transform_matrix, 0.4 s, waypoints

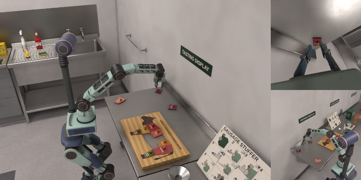R 678 208 107, 16 51 -85, -95 30 1, 34. Base. Camera 155 -1556 1142, 15 85 -50, 98 -19 -2
matrix: -0.262 -0.953 0.156 0.678 -0.806 0.304 0.507 0.208 -0.531 0.007 -0.847 0.107; gripper: 0.034
base: 0.000 0.000 0.000

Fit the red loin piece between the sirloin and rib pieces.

matrix: -0.033 -0.999 0.012 0.694 -0.844 0.035 0.535 0.263 -0.536 0.008 -0.844 0.071
